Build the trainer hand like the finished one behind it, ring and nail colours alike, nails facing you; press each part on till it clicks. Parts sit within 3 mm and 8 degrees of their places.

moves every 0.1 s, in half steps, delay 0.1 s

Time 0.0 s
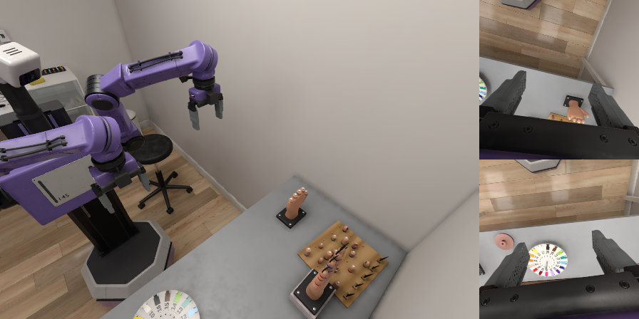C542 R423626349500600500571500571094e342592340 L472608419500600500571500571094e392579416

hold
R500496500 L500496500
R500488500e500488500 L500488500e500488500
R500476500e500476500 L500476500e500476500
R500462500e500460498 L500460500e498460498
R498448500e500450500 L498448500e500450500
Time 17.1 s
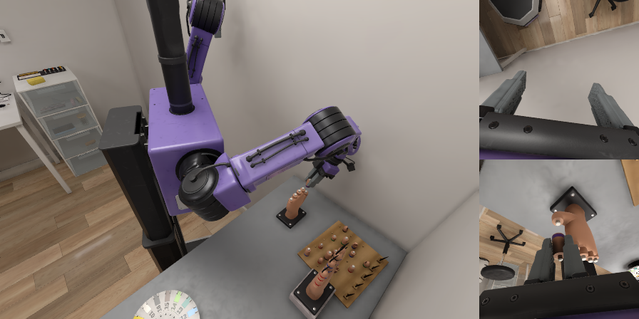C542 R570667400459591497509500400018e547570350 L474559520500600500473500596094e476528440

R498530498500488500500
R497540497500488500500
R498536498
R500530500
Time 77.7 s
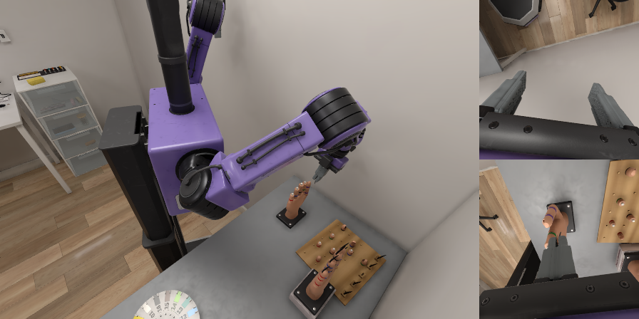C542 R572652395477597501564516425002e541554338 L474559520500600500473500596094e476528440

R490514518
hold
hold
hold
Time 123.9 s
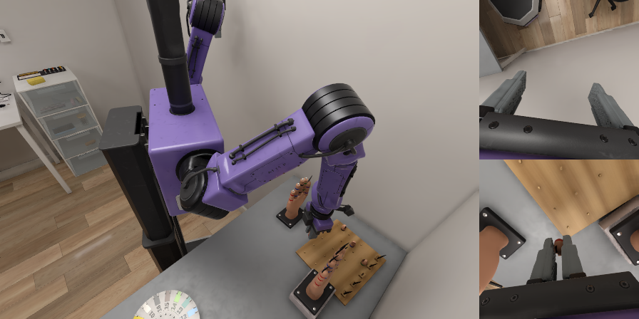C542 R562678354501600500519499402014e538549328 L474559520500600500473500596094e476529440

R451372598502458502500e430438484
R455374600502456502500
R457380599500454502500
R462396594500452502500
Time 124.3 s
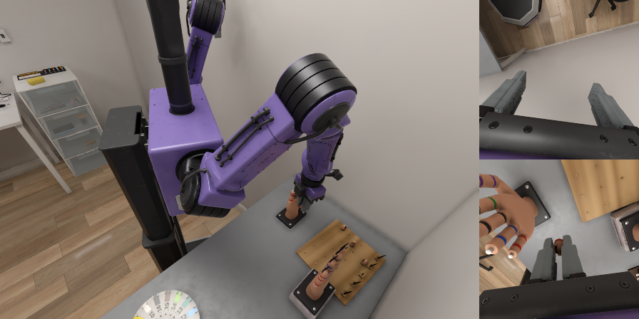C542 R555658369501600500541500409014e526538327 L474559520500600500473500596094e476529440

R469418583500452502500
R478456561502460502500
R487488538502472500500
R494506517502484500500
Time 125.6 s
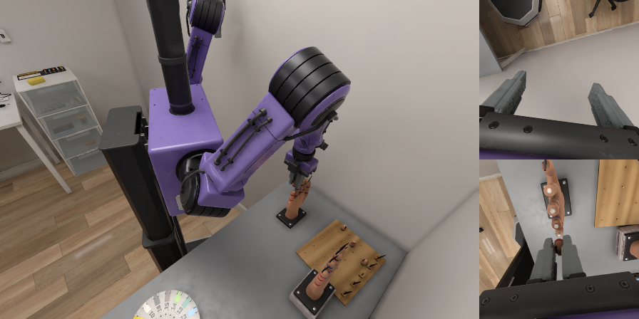C542 R550649383500600500565500424014e524536327 L474559520500600500473500596094e476529440

R500530500
R500528500
R498524500
R498520498
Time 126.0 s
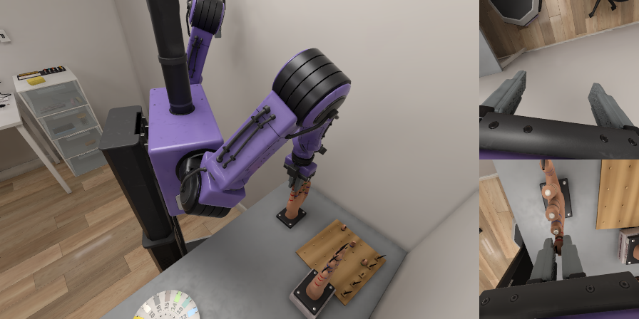C542 R550654383500600500565500424014e525537330 L474559520500600500473500596094e476529440

R498516498
R498512498
hold
hold
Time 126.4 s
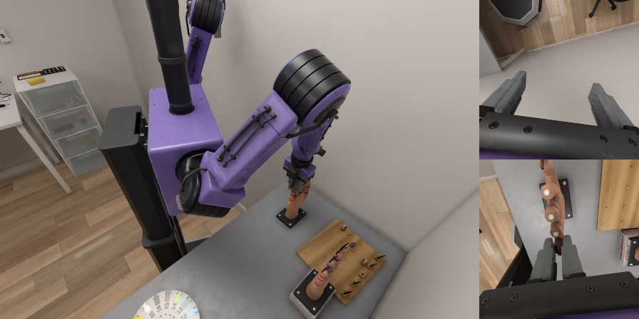C542 R550655383501600500565500424014e526538332 L474559520500600500473500596094e476529440

R499516496
R497524495
R497528493
R497526493
R497524493
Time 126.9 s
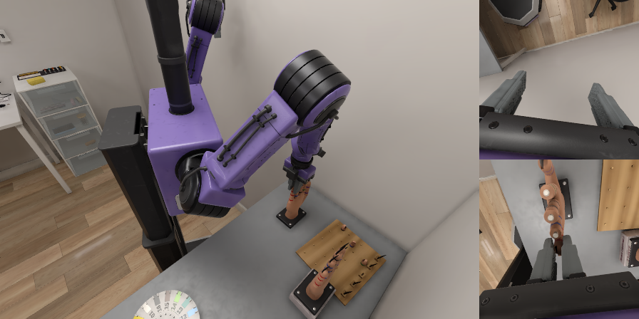C542 R550656383501600501565500424014e527538332 L474559520500600500473500596094e476529440

hold
R499514496
R500506500
R500500500
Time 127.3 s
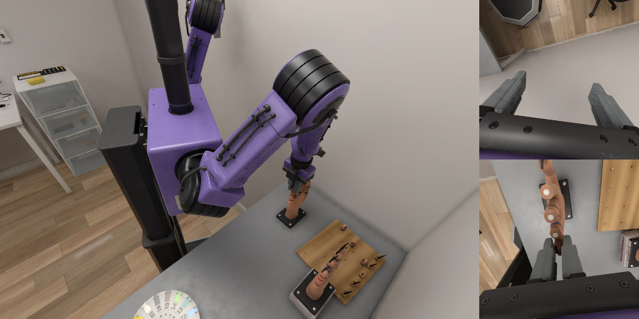C542 R550656383501600501565500424014e527538332 L474560520500600500473500596094e476529440

R500498500
hold
hold
hold
R500496500
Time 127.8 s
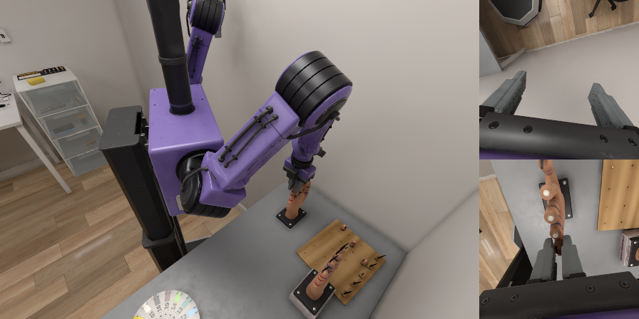C542 R550656383500600500565500424014e527539332 L474559520500600500473500596094e476529440

hold
hold
hold
R498500500
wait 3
R500500500500500500512
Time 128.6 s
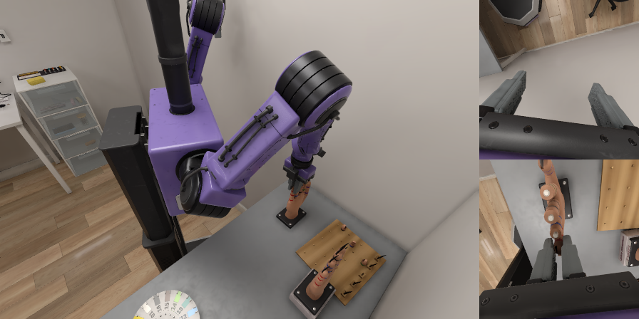C542 R550656383500600500565500424014e527538332 L474559520500600500473500596094e476529440

hold
hold
hold
R500492500
R500470500
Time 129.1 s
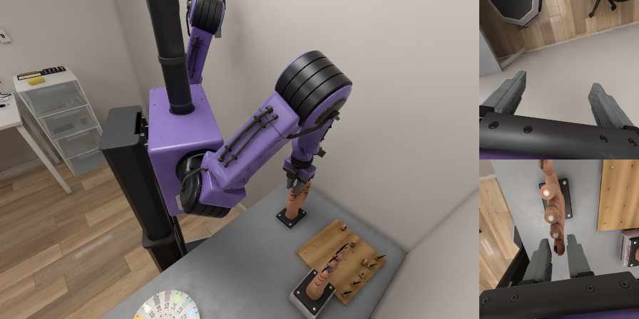C542 R550656383500600500565500424026e527538332 L474559520500600500473500596094e476529440

R505446497500492500500
R519428490500470500500
R542434479500442500500
R576466462500410500500e523524434
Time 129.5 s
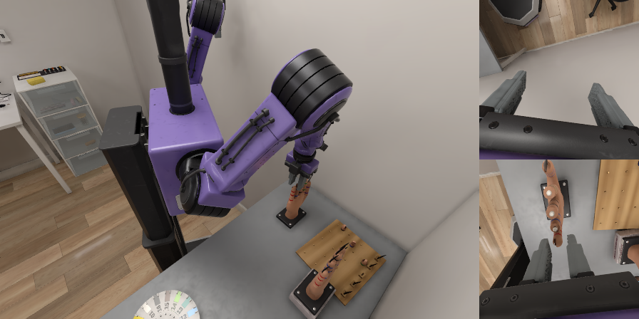C542 R551648382501600500571500429026e525537327 L474559520500600500473500596094e476529440

R607506446500392502500e548546443
R625546436500384502500
R633572432498386500500
R628590433500390500500
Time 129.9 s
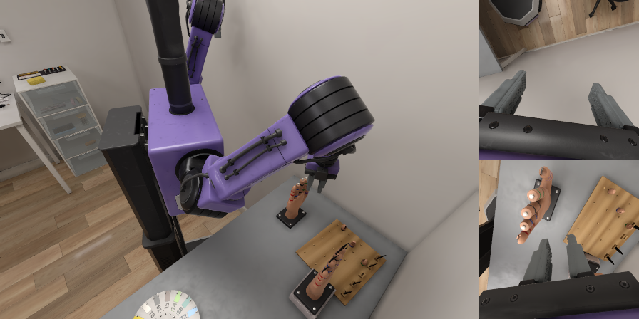C542 R567648375499600501597501477026e530542318 L474559520500600500473500596094e476529440

R626598434500396498500
R621604435500398498500
R619610437500400498500e560600497
R614616440500400498500
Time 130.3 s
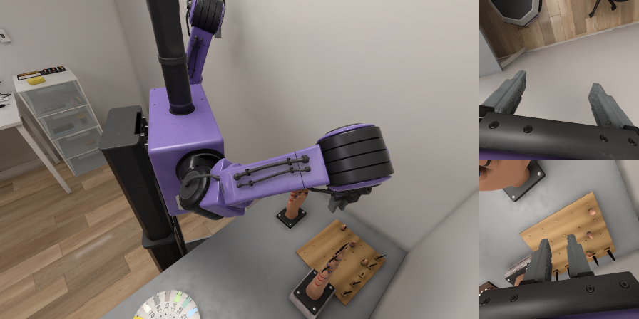C542 R586663364499600500594501533026e541557313 L474559520500600500473500596094e476529440

R607618446500404498500
R593612453500410498500
R572600463500422498500
R551584475500436498500
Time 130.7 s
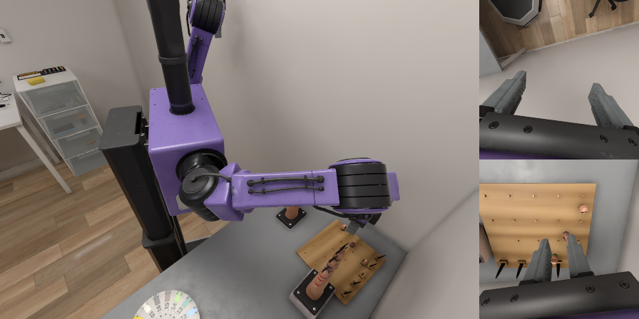C542 R603681356499600500566501575026e550574314 L474559520500600500473500596094e476528440

R530564484500452498500
R515538495500470498500
R506518499
hold
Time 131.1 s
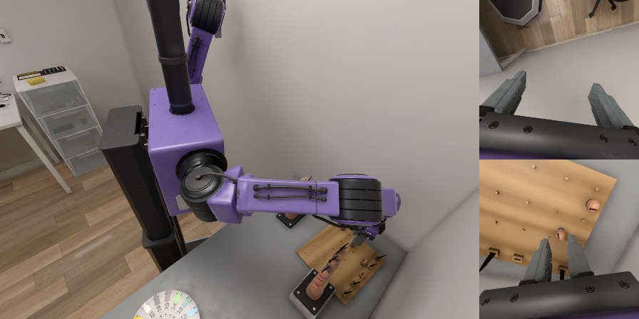C542 R608691353499600500544500590026e553585315 L474559520500600500473500596094e476528440

hold
hold
R500520502500502498500
R502540502500506498500
R500554502
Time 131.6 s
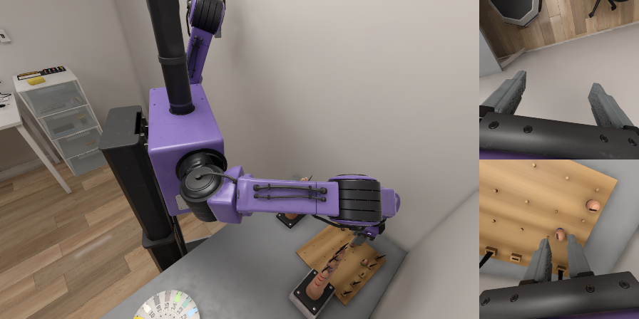C542 R608691353500600500544500590026e553586316 L474559520500600500473500596094e476528440

R502554500500506500500
R500542500
R500530500
hold
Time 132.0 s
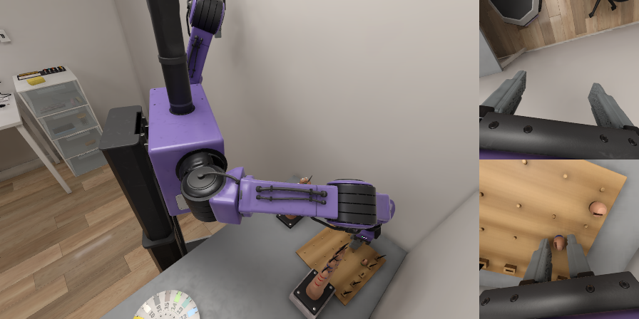C542 R608700353500600500546500589026e554592318 L474559520500600500473500596094e476529440

R500506500
hold
R500500500500500500474
hold
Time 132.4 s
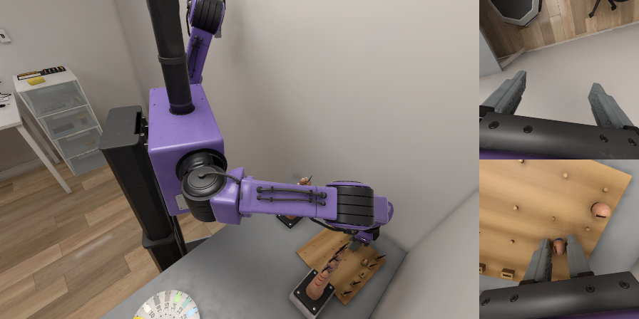C542 R608702353500600500546500589026e554593318 L474559520500600500473500596094e476528440

hold
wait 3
R498478502500506500500
R493456505500516500500
R478426514500538500500e490428490
